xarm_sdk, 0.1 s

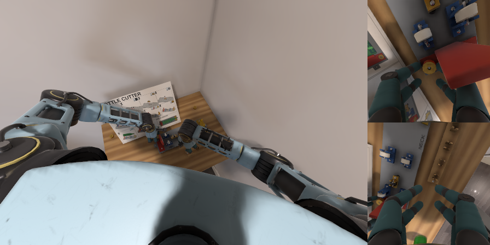R 307 40 131, 0 0 -100, -57 -82 0, 22, tips 19 -19 131, 19 19 131, -19 19 131, -19 -19 131. L 346 262 35, 0 0 -100, -98 -20 0, 27, tips 19 20 131, 19 -23 131, -19 -23 131, -19 23 131. Base. Camera 114 15 804, 44 10 -89, 22 -98 0
right.set_servo_cartesian([306.8, 40.4, 130.8, -179.8, -0.1, -34.7])
right.set_gripper_position(170)
right.move_thumb(18.6, -19.4, 131.4)
right.move_index(18.6, 19.2, 130.8)
right.move_middle(-18.6, 19.4, 131.4)
right.move_ring(-18.6, -19.3, 130.6)
left.set_servo_cartesian([345.7, 261.8, 35.4, 180.0, 0.0, -78.4])
left.set_gripper_position(206)
left.move_thumb(18.5, 20.4, 130.9)
left.move_index(18.6, -22.8, 131.1)
left.move_middle(-18.6, -22.6, 131.0)
left.move_ring(-18.6, 22.9, 130.7)
base.move(0.0, 0.0, 0.0)

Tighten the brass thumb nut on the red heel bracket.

right.set_servo_cartesian([307.4, 40.9, 130.5, -179.9, -0.1, -34.7])
right.move_index(18.6, 19.1, 130.8)
right.move_middle(-18.6, 19.3, 131.4)
right.move_ring(-18.6, -19.4, 130.5)
left.set_servo_cartesian([341.1, 261.4, 34.9, 180.4, 0.0, -63.0])
left.set_gripper_position(194)
left.move_thumb(18.5, 18.1, 130.4)
left.move_index(18.6, -22.8, 131.2)
left.move_middle(-18.6, -22.4, 131.4)
left.move_ring(-18.6, 23.0, 130.6)
base.move(-0.1, -0.1, 0.0)
